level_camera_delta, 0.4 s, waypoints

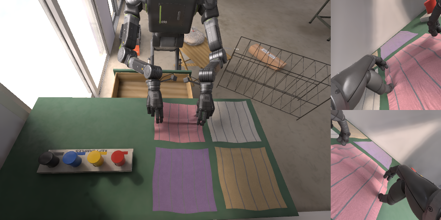R 7 683 411, 5 94 -34, 9 -34 -94, 50, tips 15 15 124, 24 80 125, 6 81 125, -10 40 66, -21 39 60. L 212 683 405, -3 94 -34, 4 34 94, 50, tips 15 -15 125, 23 -80 125, 6 -80 125, -10 -40 66, -21 -39 60. Base. Camera 1529, 5 83 55, 100 -6 0

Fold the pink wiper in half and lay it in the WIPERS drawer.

R499503512500500500510t500490500i500501500m501500500r500499500l500500500 L499502513500500500508t500508500i500500500m500500500r500499500l500500500 B500500500
